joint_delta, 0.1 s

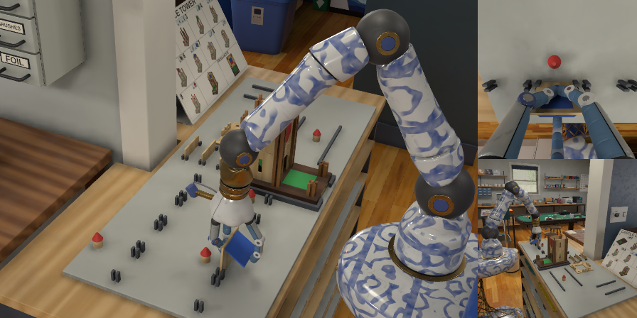R joints -2 25 26 116 -19 40 159, 444 165 66, 6 0 -100, -48 -88 -3, 34, tips 0 -7 148, 7 4 148, -52 30 147. Torso joints 529. Base. Camera 36 1105 991, 32 -76 -57, -91 -41 4

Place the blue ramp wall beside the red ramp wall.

R506484507496513519489482t500518489i477487483m522487498 B500500500
